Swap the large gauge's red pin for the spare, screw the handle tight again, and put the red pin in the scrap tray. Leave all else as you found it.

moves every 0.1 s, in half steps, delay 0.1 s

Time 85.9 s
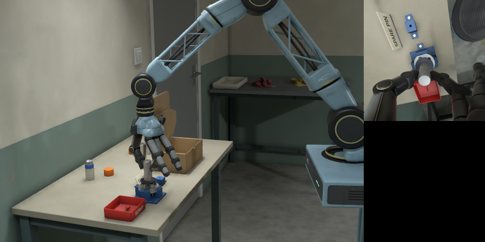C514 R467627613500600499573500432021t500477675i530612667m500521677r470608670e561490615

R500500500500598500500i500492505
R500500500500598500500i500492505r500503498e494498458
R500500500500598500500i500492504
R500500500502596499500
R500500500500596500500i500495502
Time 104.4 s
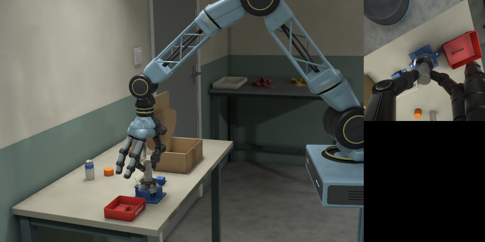C514 R467628613500600499419500441021t500476675i530603673m500520677r470596676e559490596

R502500499500600500500
R500500500502600499500
R500500500502600499500
R502500499500600500500
R502500499500600500500
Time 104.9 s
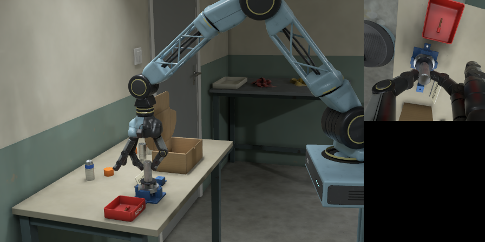C514 R467628613500600500403500526021t500477675i530603673m500520677r470596676e557492586

R500500500500600500500e491514454
R500500500500600500500
R500500500500600500500
R500500500500600500500
R499500498500600500500
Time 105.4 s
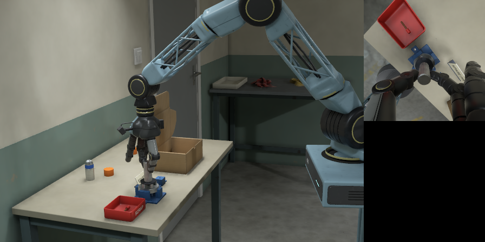C514 R467628613500600500459500591021t500477675i530603673m500520677r470596676e556495576

R499500498500600500500e488522451
R500500500500600500500
R499500498500600500500
R500500500498600501500
R500500500500600500500
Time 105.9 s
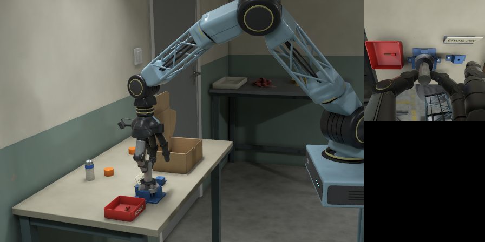C514 R468628613500600500545500589021t500477675i530603673m500521677r470596676e554500564

R500502500500600500500e488532449
R499502498500600500500
R499502498500590500500
R500500500500570500500
R500500500500548500500
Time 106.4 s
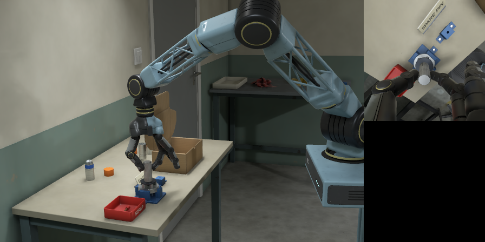C514 R468628613500600500597500526021t500477675i530603674m500521677r470596676e551507553

R500502500500534500500
R500500500500524500500
R500500500500518500500
R500500500498512501500
hold
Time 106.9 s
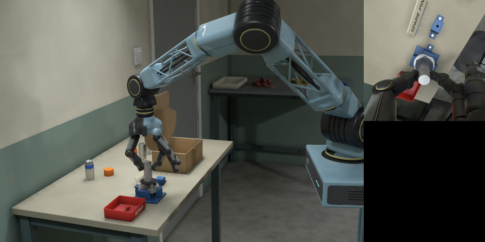C514 R468628613500600500600500501021t500477675i530603674m500520677r470596676e550510549

hold
R500500500501516502500
R500500500501528502500e496516480
R500500500500530500500
R499500498500526500500
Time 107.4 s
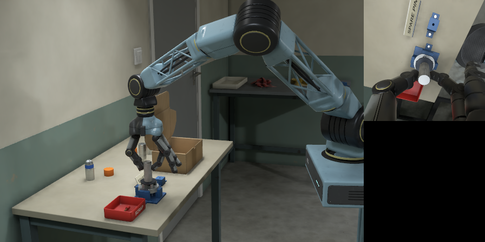C514 R468628613500600500599500489021t500477675i530603674m500520677r470596676e549511547

R500500500500516500500
hold
hold
R500500500500516500500
R500500500500530500500
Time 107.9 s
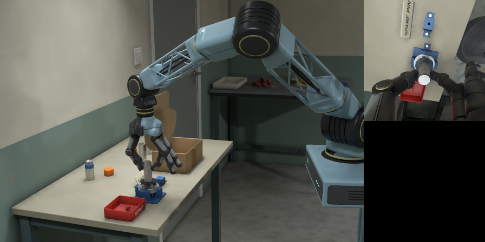C514 R468628613500600500598500480021t500477675i530603674m500520677r470596676e549513546

R500500500500532500500
R500500500501526502500
R500500500501518502500
hold
hold
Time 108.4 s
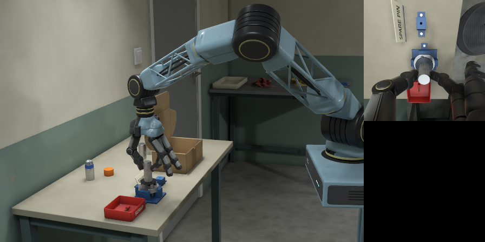C514 R467628613500600500592500461021t500476675i530603674m500521677r470596676e548515543

R501500502500516500500
R501500502500528500500
R501500502500532500500
R501500504498526501500
R501500504500518500500
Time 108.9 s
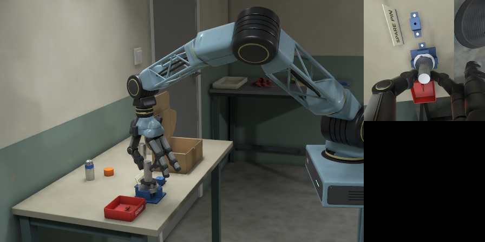C514 R467628612500600500585500447020t500477675i530603674m500520677r470596676e548517542

R504500505
hold
hold
Rt500512496i500503498m500480493
Rt500499500i500501500m500499500
Rm500501500
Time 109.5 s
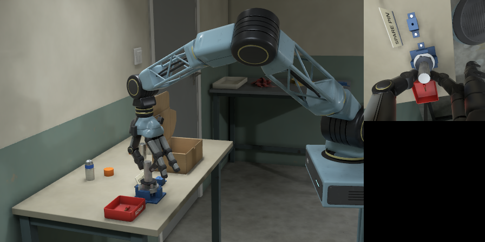C514 R467628612500600500583500444021t500476675i530602674m500521677r470596676e548518541

hold
Rt500500499i500500501
Rt500499500i500500501m500500499r500502499
Rt500496500i500501500m500503500r500504498
Rt500496500i500503499m500504500
Rt500497500m500503500r500502499
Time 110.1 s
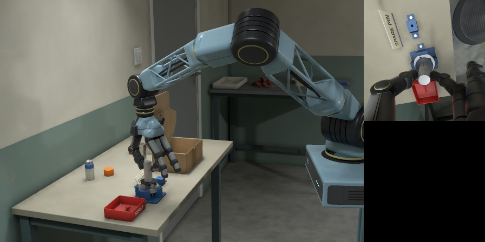C514 R468628613500600500582500443027t500473675i530603673m500524677r470597675e547518541

Rt500499500i500510493m500502500r500512493
R500492500t500497501i500508495m500504501r500518489
R500478500t500493501i500513490m500508501r500519488
R500454500t500490501i500509493m500510500r500514490
R502428499498498501500t500488501i500509493m500511500r500508494
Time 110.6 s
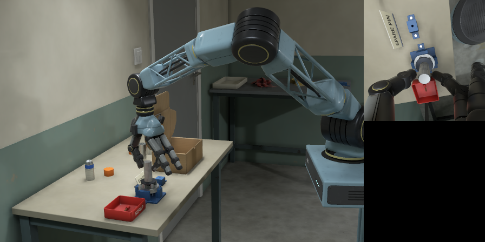C514 R468626613500600500582500443038t500468675i530613667m500530678r470616664e548517541

R512414498500486500500t500487500i500508493m500512500r500504496
R528410497500466500500t500487500m500512500e553444508
R542416494500450500500t500489500m500510500r500502498
R553420493500442500500i500504496
R547432497499448498500
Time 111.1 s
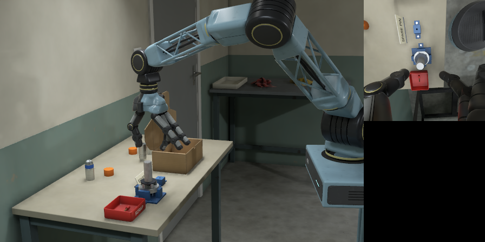C514 R472606612499600500592500461073t500451676i530621660m500547678r470624658e559505544

R534452495499462498500
R516476497499478498500
hold
R503498501
hold
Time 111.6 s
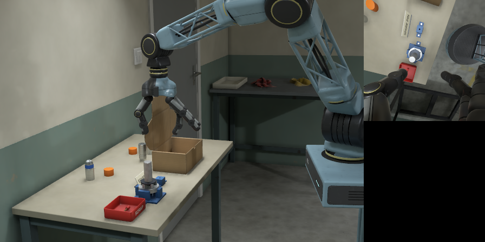C514 R480595611500600499599500489079t500448676i530621660m500550678r470625657e570494548

hold
hold
hold
hold
hold
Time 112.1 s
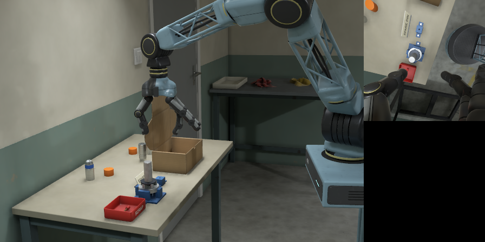C514 R480596612500600499599500489079t500448676i530621660m500550678r470625657e570494548

hold
hold
hold
hold
hold
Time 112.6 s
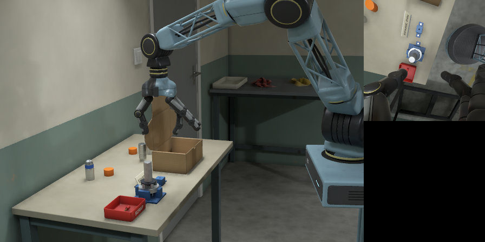C514 R480596612500600499599500489079t500448676i530621660m500550678r470625657e570494548

done
